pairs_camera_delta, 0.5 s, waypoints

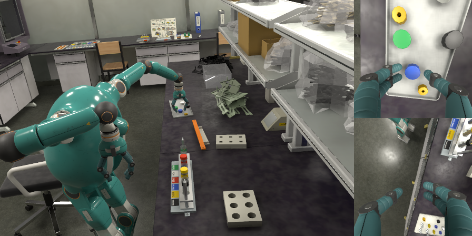R -201 196 1059, 8 91 41, 96 -18 21, 42, tips 0 -30 146, 12 29 146, -12 29 147. L 24 -63 2225, 8 91 41, 98 -15 14, 45, tips 0 31 145, 12 -30 147, -12 -30 146. Base. Camera 1702, -8 -91 -42

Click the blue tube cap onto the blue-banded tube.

R: position x=+0 y=+0 z=+0 rotation rx=+0.3 ry=+0.1 rz=-0.3 grip=-1 thumb thumb_x=+0 thumb_y=+1 thumb_z=+0 index index_x=+0 index_y=+0 index_z=+0 middle middle_x=+0 middle_y=+0 middle_z=+0 | L: position x=+0 y=+4 z=+2 rotation rx=+0.1 ry=+0.0 rz=+0.0 grip=-11 thumb thumb_x=+0 thumb_y=-8 thumb_z=+0 index index_x=+0 index_y=+9 index_z=+0 middle middle_x=+0 middle_y=+8 middle_z=+0 | base forward=+0 left=+0 turn_left=+0.0
